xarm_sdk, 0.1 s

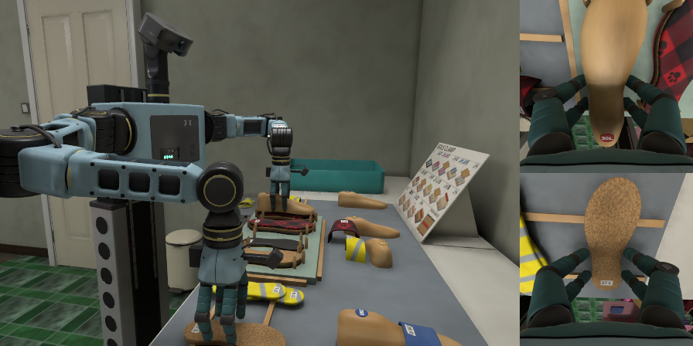R 504 -328 46, 0 0 -100, 33 -94 0, 45, tips 18 -30 131, 19 31 131, -19 30 131, -19 -31 131. L 337 237 80, -1 -1 -100, 31 -95 0, 46, tips 19 31 130, 19 -32 131, -19 -31 131, -19 31 131. Base. Camera 774 -707 366, -47 87 -17, 88 48 0
right.set_servo_cartesian([503.5, -327.9, 46.3, -179.9, 0.0, 19.2])
right.set_gripper_position(342)
right.move_thumb(18.4, -30.4, 130.8)
right.move_index(18.6, 30.7, 131.0)
right.move_middle(-18.6, 30.3, 130.8)
right.move_ring(-18.6, -30.6, 130.8)
left.set_servo_cartesian([336.9, 237.4, 80.0, 179.8, 0.5, 17.9])
left.set_gripper_position(350)
left.move_thumb(18.7, 30.5, 130.4)
left.move_index(18.6, -31.7, 131.2)
left.move_middle(-18.6, -30.7, 131.2)
left.move_ring(-18.6, 30.7, 131.0)
base.move(0.0, 0.0, 0.0)

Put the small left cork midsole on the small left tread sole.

right.set_servo_cartesian([503.4, -328.7, 39.6, -180.1, -0.2, 19.3])
right.set_gripper_position(275)
right.move_thumb(18.4, -24.6, 129.9)
right.move_index(18.6, 21.9, 129.5)
right.move_middle(-18.6, 22.0, 129.3)
right.move_ring(-18.6, -22.3, 129.3)
left.set_servo_cartesian([336.5, 237.0, 74.3, 179.8, 0.5, 17.9])
left.set_gripper_position(236)
left.move_thumb(19.0, 14.0, 126.4)
left.move_index(18.1, -2.1, 121.3)
left.move_middle(-19.6, -2.7, 121.2)
left.move_ring(-19.6, 2.1, 121.0)
base.move(0.0, -0.2, 0.0)
